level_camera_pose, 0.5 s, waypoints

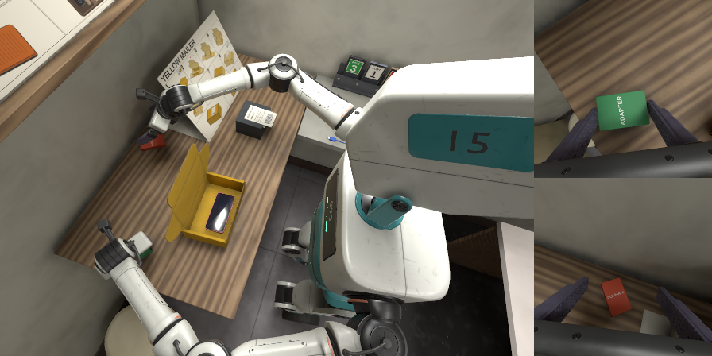R -351 750 586, -62 76 22, 17 -14 98, 124. L -334 852 169, -22 95 22, 72 0 70, 88. Base. Camera 874, 8 88 47, 100 -9 0
R412687396438576522517486598124 L416713292478595522572500570088 B500500500

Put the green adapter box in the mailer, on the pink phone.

R409702398443579523537499593124 L416713292478595522571500570088
